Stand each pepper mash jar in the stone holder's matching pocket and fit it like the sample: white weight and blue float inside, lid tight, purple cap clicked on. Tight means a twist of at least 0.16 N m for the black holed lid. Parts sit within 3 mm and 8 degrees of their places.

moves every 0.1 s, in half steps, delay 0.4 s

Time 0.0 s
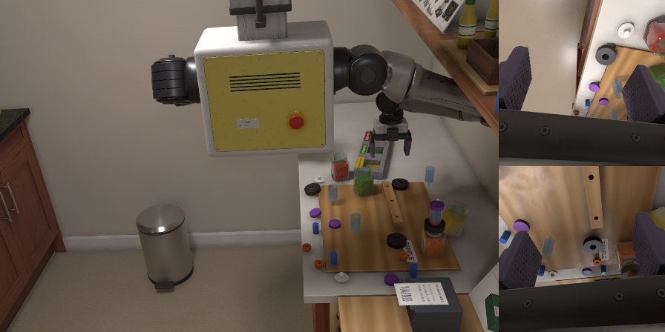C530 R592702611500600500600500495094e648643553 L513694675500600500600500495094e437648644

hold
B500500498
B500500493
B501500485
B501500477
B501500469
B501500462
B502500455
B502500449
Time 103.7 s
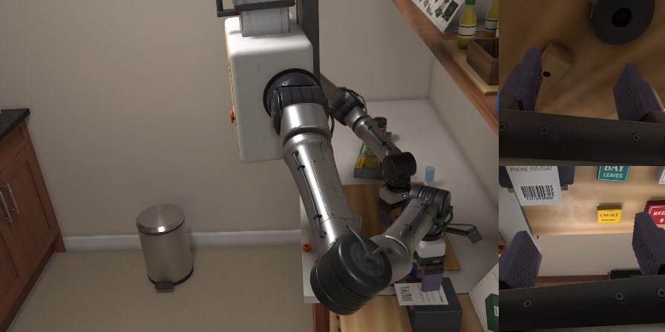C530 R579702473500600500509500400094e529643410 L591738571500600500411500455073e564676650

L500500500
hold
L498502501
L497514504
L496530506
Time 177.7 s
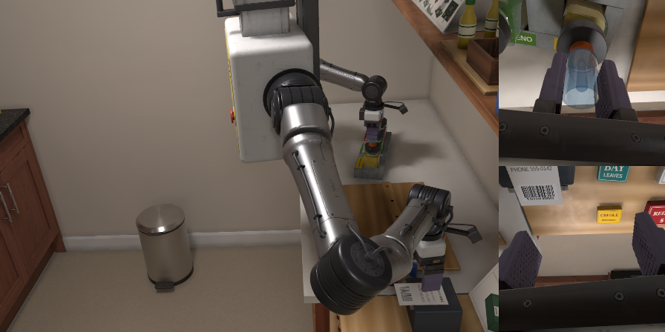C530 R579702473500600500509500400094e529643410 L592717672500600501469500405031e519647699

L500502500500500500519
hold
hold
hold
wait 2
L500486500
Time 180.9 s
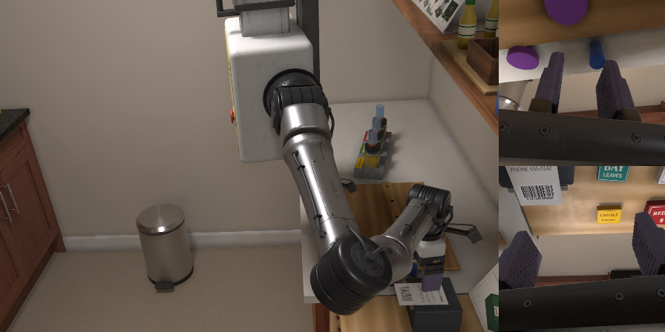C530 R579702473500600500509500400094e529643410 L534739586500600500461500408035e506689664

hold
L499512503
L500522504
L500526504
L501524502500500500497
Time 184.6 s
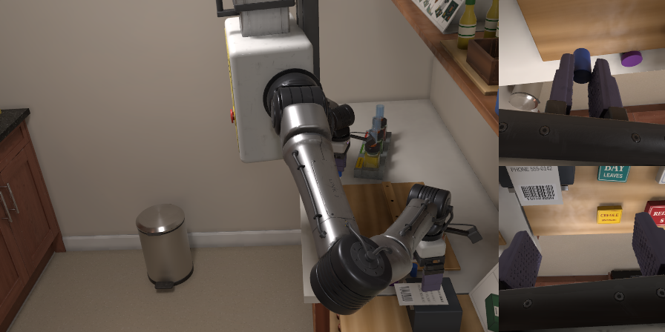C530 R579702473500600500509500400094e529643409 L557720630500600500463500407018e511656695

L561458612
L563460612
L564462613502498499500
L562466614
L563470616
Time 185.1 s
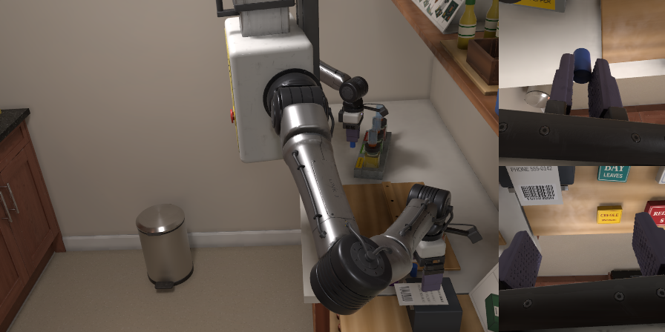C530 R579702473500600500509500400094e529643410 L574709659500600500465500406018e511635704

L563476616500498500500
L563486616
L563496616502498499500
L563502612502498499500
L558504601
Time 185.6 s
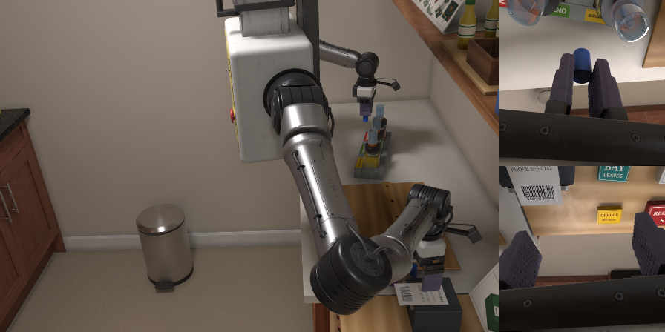C530 R579702473500600500509500400094e529643409 L590700689500600500466500406018e513630705

L540514574503498501500
L524522544
L510520520
L504510505
hold
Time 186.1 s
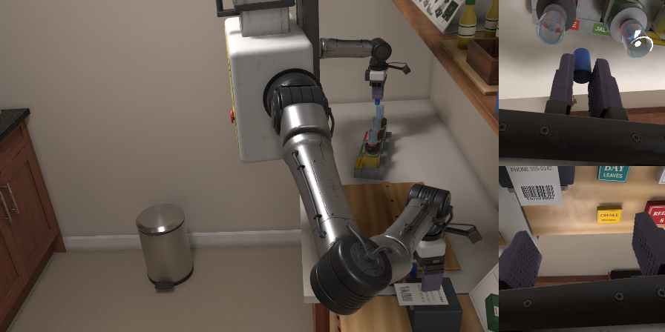C530 R579702473500600500509500400094e529643410 L606698718500600499468499405018e527639700

hold
hold
L500502500
L500506500
L502510499
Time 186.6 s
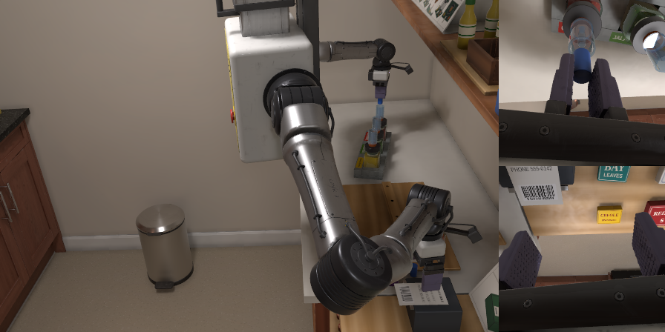C530 R579702473500600500509500400094e529643410 L609701724500600500469500405018e533642698

L502514499
L500518500
L500522500
L499522498
L500522500
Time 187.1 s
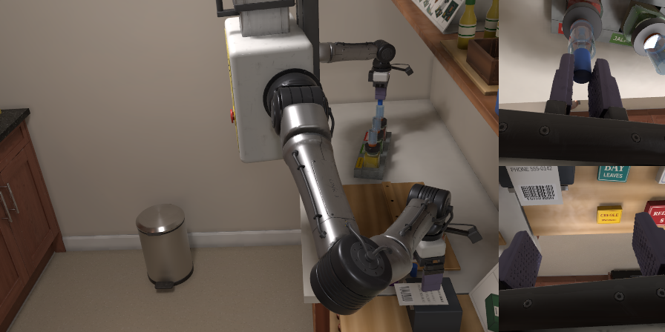C530 R579702473500600500509500400094e529643410 L610702724500600500469500405018e533643697

L498524501
L500524500
hold
L500504500
hold
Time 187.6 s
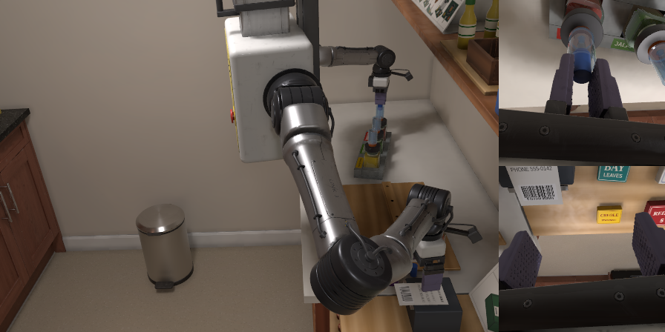C530 R579702473500600500509500400094e529643410 L610708724500600500469500405018e534645696

hold
L500500500500500500511
hold
hold
hold
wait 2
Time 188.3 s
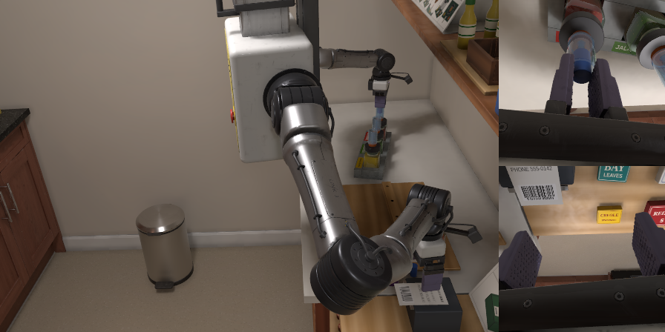C530 R579702473500600500509500400094e529643410 L609710724500600500469500405018e535646695

L499496498
L497480490e487484511
L491466478500500500506
L483470452
L470488425498502501500
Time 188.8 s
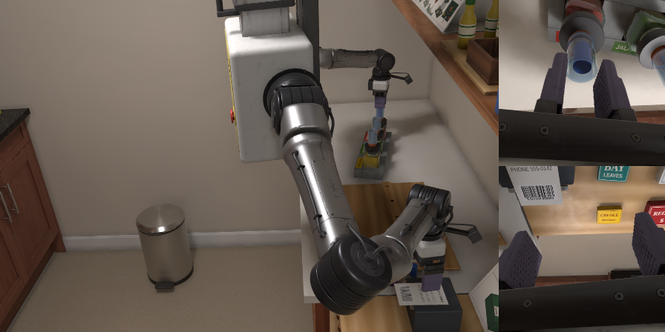C530 R579702473500600500509500400094e529643410 L609710724500600500469500405029e535646695

L461500397
L456502381
L452502374
L451502372498502501500
L451500372
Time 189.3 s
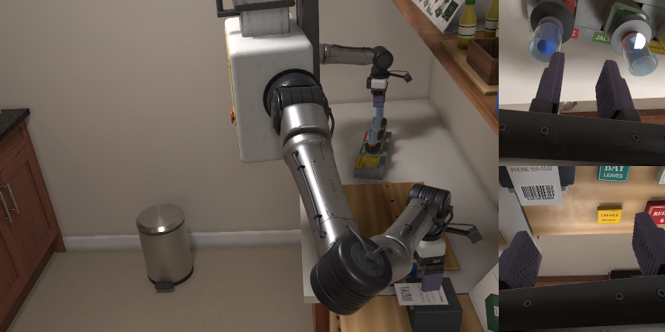C530 R579702473500600500509500400094e529643409 L605705712500600500468500405035e527642699

L453500372
L451502372498502501500
L451506372
L451516372500502500500
L454528373
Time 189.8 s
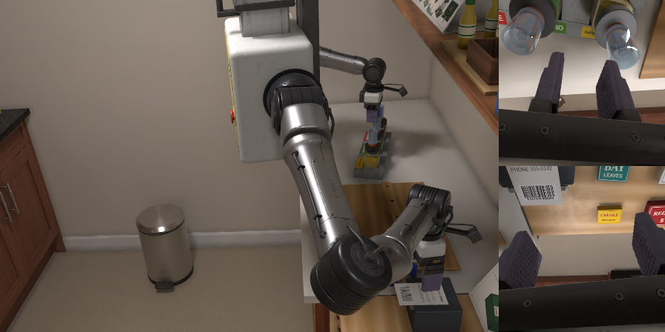C530 R579702473500600500509500400094e529643409 L593705680500600500467500406035e517638702

L455534375498502501500
L454534378498502501500
L454532378
L454534378500502500500e522582445
L454534378e524582435
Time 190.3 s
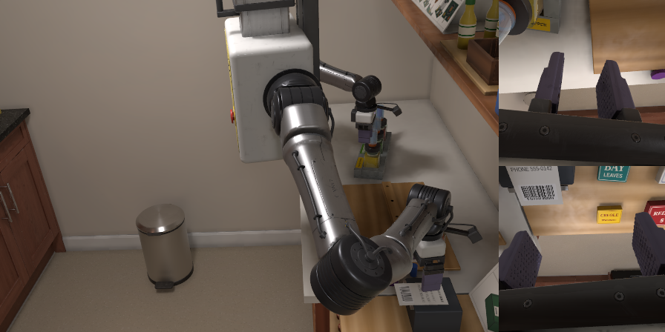C530 R579702473500600500509500400094e529643410 L580709647500600501466501406035e518646699

L454532378
L453532376498502501500
L453534376
L454534378500502500500
L454532378
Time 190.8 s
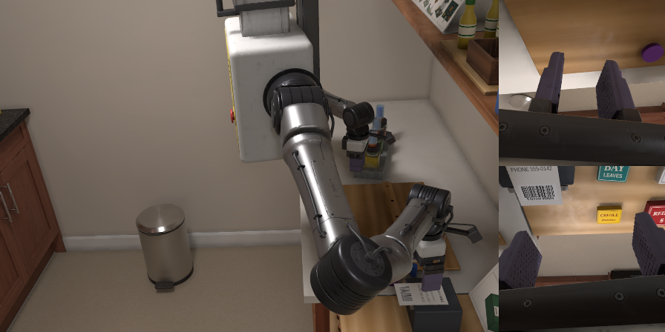C530 R579702473500600500509500400094e529643410 L568718616500600500464500407035e523667686

L454532378500502500500
L454532378
L454532378500502500500
L455532380e497540393
L456530383e496530400
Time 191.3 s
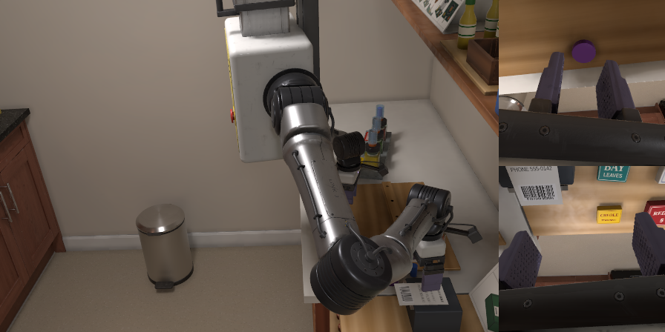C530 R579702473500600500509500400094e529643410 L556726584500600500463500407035e526688662

L460528395498502501500
L467524418
L478520446
L490512476
hold
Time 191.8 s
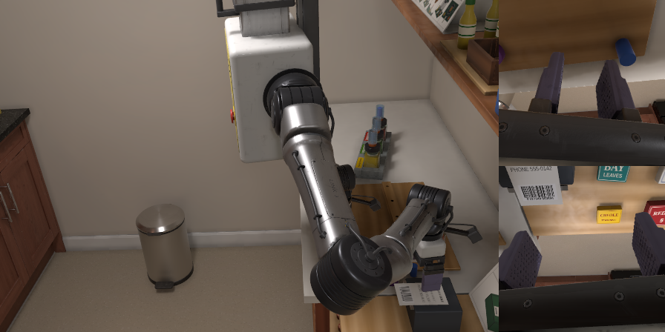C530 R579702473500600500509500400094e529643410 L544734553500600501462501407035e525700634

L500500500
hold
L500502500
L500512500
L500522500
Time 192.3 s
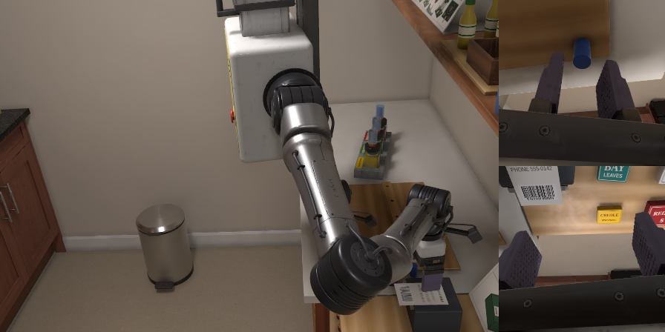C530 R579702473500600500509500400094e529643410 L540738543500600500461500408035e522702622

L500526500
L500524500500500500497
L500514500
hold
hold
L500500500499500498497
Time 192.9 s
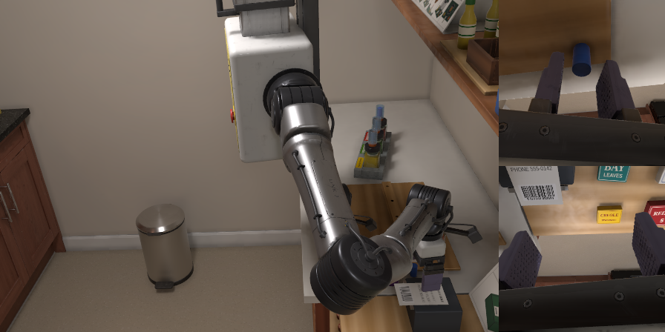C530 R579702473500600500509500400094e529643410 L540742543499600500461500408035e522702622

hold
L500500500500500500497
hold
L500500500500500500497
hold
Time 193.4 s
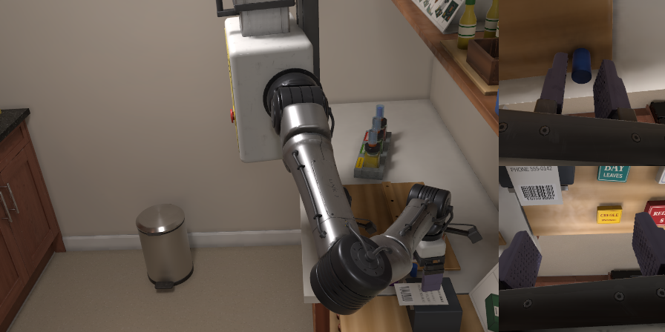C530 R579702473500600500509500400094e529643410 L540743543500600500461500408029e522702623

L500500500500500500497
hold
L500500500500500500497
hold
L500500500500500500497
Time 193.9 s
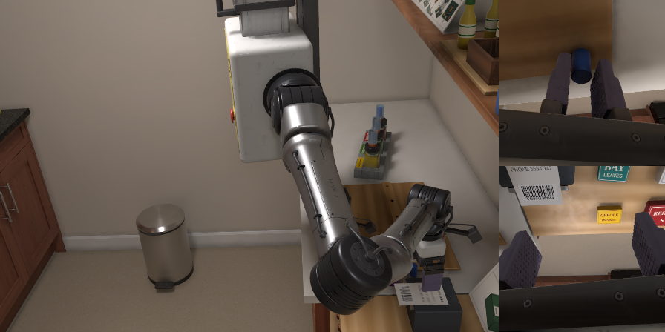C530 R579702473500600500509500400094e529643410 L540743543500600500461500408023e522702623

hold
L501496502
L503476510
L510458524
L522454554
L534460584e518484574
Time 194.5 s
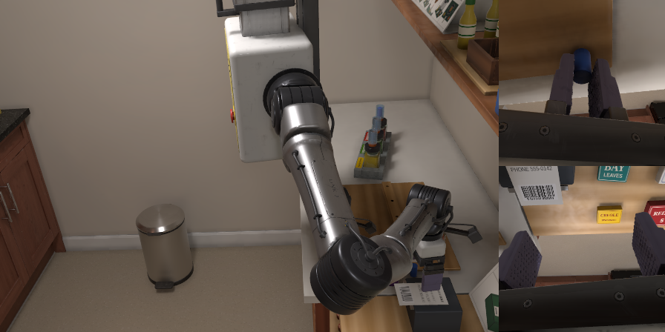C530 R579702473500600500509500400094e529643410 L540743543500600500461500408018e522702623

L542462609e520476595
L547460619502498499500e516468606
L546460622e511460608
L546462622500498500500
L548462621501498502500
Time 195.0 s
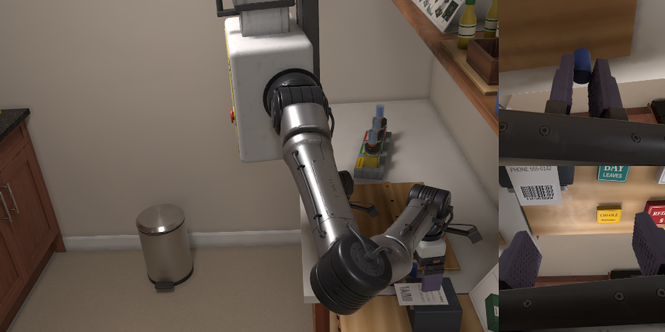C530 R579702473500600500509500400094e529643410 L544735553500600499461499408018e524701632

L548460621
L548460621500498500500
L546460622
L546460622500498500500
L548460621502498499500
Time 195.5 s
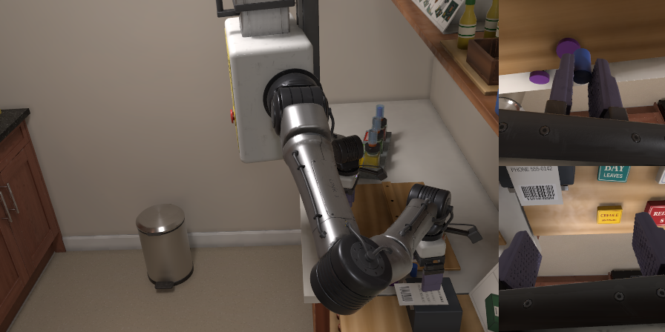C530 R579702473500600500509500400094e529643409 L556724584500600500463500407018e526690660

L548460621502498499500
L548460621500498500500
L549460623500496500500
L546462622
L546460622
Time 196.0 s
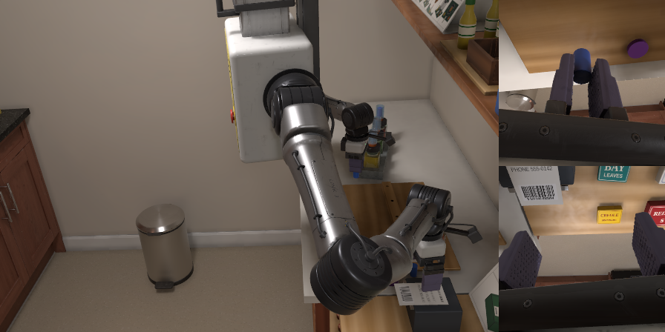C530 R579702473500600500509500400094e529643409 L569714616500600500464500407018e524669684

L548460621500498500500
L548466621
L546476622502498499500
L547486624502498499500
L550494625
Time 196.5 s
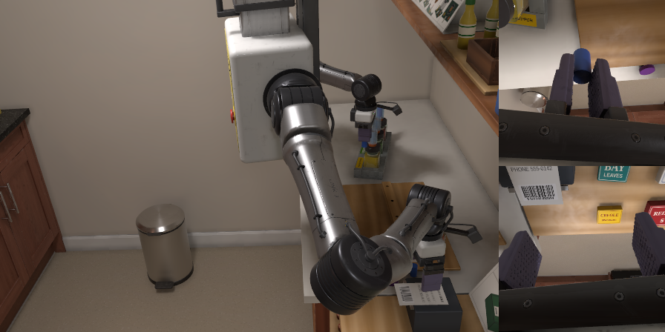C530 R579702473500600500509500400094e529643409 L581703647500600500466500406018e518647699

L548500621500498500500
L543504610
L530514581502498499500
L519522548
L509520518
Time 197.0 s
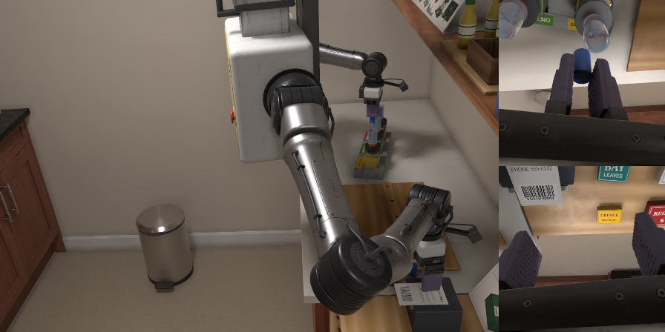C530 R579702473500600500509500400094e529643409 L594698680500600500467500405018e517636703

hold
L500502500
hold
hold
L499504498
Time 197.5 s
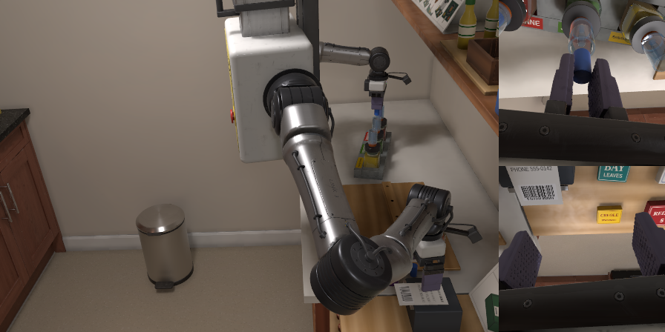C530 R579702473500600500509500400094e529643409 L601701698500600500469500405018e521639702

L499506498
L501510497
L502512499
L500518500
L500520500
L500524500
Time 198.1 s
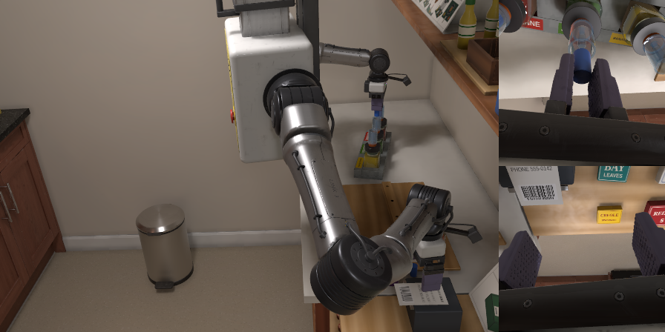C530 R579702473500600500509500400094e529643409 L601702698500600500469500405018e521639702

L500524500
L498524501
L500522500
hold
L500504500
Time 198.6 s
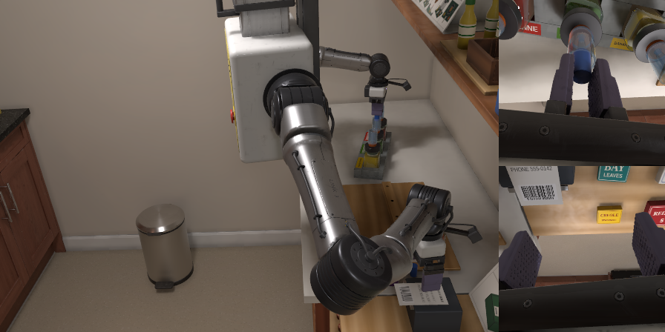C530 R579702473500600500509500400094e529643409 L601707698500600500469500405018e521642701

hold
hold
L500500500498500501511
hold
L500500500500500500500
hold
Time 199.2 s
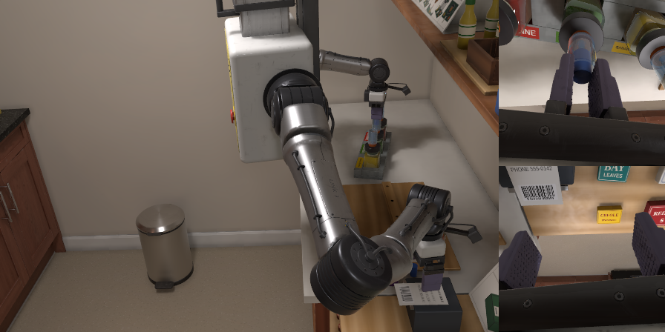C530 R579702473500600500509500400094e529643409 L601710698500600500469500405018e522644700

hold
hold
L501496497
L499480489
L499466476500500500506
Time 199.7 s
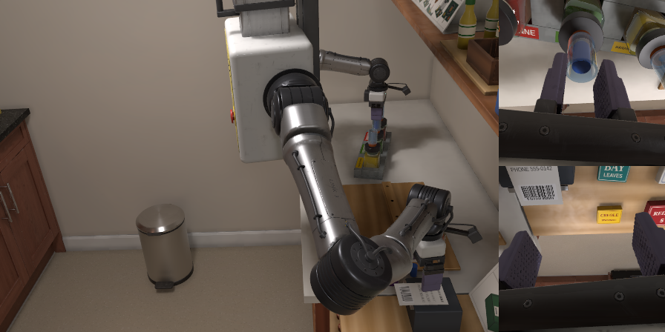C530 R579702473500600500509500400094e529643409 L601710698500600500469500405029e522644700

L499472447
L498488414e505504497
L495500385500502500500e512514492
L495500371
L494502365498502501500
L493504363498502501500
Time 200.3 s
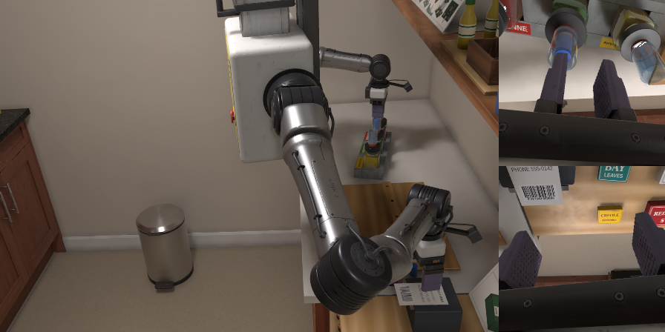C530 R579702473500600500509500400094e529643409 L601705690500600500469500405029e521642701

L493510363
L495516362500502500500
L495518362
L493516363500504500500
L494516365
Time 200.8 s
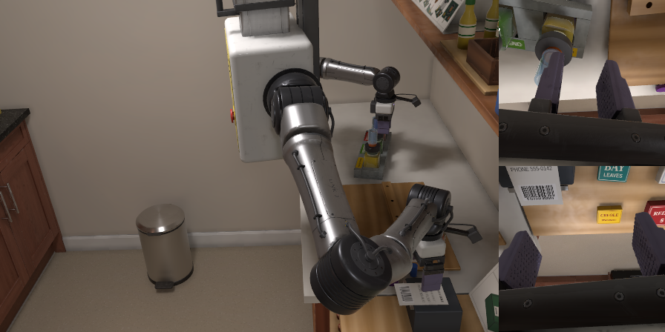C530 R579702473500600500509500400094e529643410 L599706656500600500467500406035e526650696

L494516365
L493516363498502501500
L493516363
L494516365500502500500
L496518364500502500500
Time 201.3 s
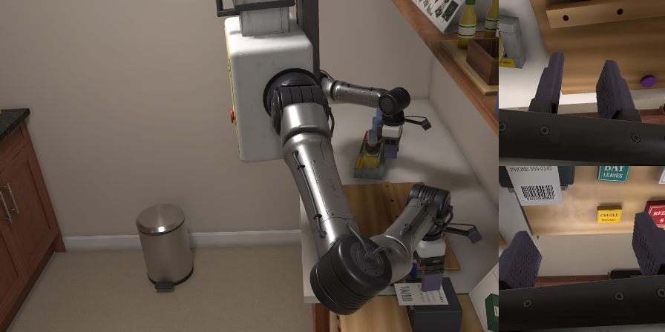C530 R579702473500600500509500400094e529643410 L597710621500600500465500406035e539667681

L495516362
L494516365500502500500
L494516365
L494516365500502500500e532516389
L494514365e529508386
